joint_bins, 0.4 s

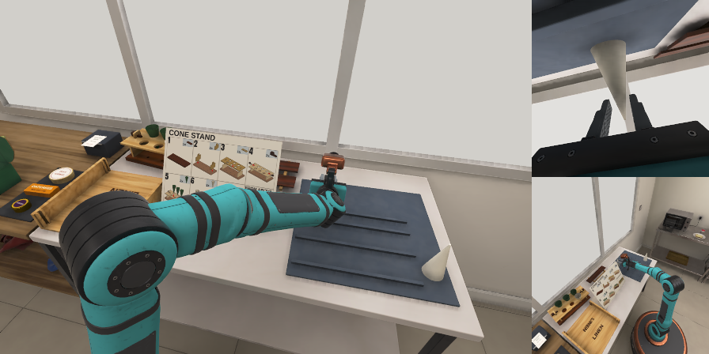R joints 35 8 113 111 36 -125, 791 -352 97, 97 0 -24, 0 100 0, 31. Camera -16 -319 700, 77 18 -61, 24 -97 1

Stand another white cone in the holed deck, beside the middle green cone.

127 130 127 129 127 127 53
